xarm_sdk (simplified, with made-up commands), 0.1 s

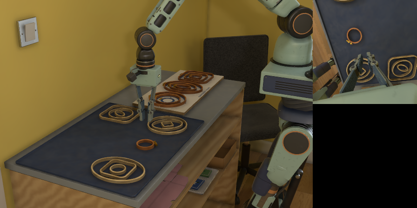R 462 298 87, 0 -1 -100, 99 14 0, 17. Base. Camera -189 1521 693, 41 -83 -38, -89 -45 0
arm.set_servo_cartesian([462.3, 298.5, 86.5, -180.0, 0.3, 97.9])
arm.set_gripper_position(105)
base.move(0.0, 0.0, 0.0)

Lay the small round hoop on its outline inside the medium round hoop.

arm.set_servo_cartesian([457.7, 346.6, 79.5, -180.4, -0.3, 102.2])
